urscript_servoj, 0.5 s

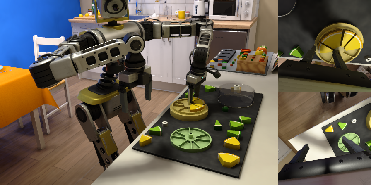R joints 88 59 -73 113 -85 104 -126, 400 -251 1013, 0 0 -100, 0 100 0, 110. L joints 92 39 -103 106 -84 81 71, 391 141 889, -14 0 -99, 8 -100 -1, 57. Torso joints 398. Base. Camera 984 -874 1411, -62 68 -39, 75 66 -5
servoj([1.5285, 1.0226, -1.2793, 1.9646, -1.4882, 1.8149, -2.1910]) # right
rq_move(0) # right
servoj([1.6065, 0.6804, -1.8012, 1.8583, -1.4703, 1.4154, 1.2390]) # left
rq_move(124) # left
set_torso([0.398])
set_base([0.000, 0.000, 0.0000])

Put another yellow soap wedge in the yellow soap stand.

servoj([1.6427, 0.7049, -1.7823, 1.8740, -1.4407, 1.4507, 1.2599]) # left
rq_move(133) # left
set_base([0.000, 0.000, 0.0003])
